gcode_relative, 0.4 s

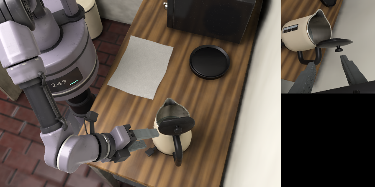R 564 178 323, -1 74 -67, 0 67 74, 53. Camera 814 102 1100, -45 14 -88, 42 90 -7

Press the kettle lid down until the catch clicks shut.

G91 G1 X20.0 Y64.3 Z-25.9 A13.4 B-0.1 C-9.6 S45.8
